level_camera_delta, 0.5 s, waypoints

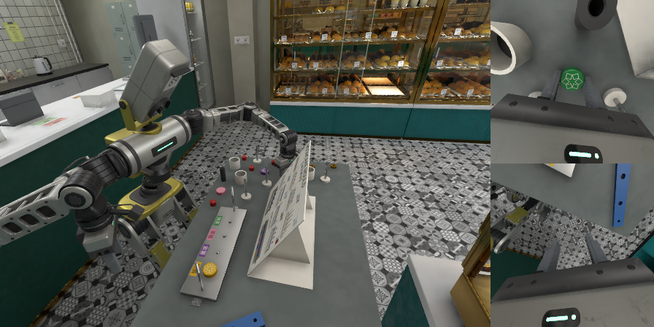R -339 486 387, 0 100 0, 36 0 -93, 49. L 157 665 942, 0 100 0, -87 0 -49, 43. Base. Camera 1529, -3 52 85, 100 6 0

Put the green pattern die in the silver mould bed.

R500500500 L500473500500500500486 B500500500
